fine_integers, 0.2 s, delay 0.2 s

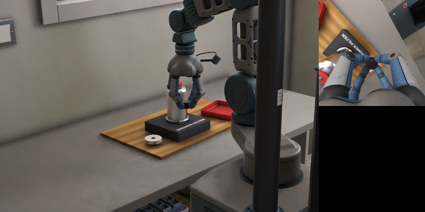R 485 -95 156, 0 0 -100, -16 99 0, 24, tips 0 -22 155, 22 0 156, 0 22 156, -21 0 156. Base. Camera -704 939 702, 74 -58 -33, -62 -78 -3
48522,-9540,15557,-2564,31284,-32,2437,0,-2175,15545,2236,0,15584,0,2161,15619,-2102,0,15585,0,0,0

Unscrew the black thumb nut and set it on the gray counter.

42982,-6728,7827,2353,31304,58,937,0,-1116,15057,404,0,14628,0,242,14639,-350,0,14697,-1,0,0
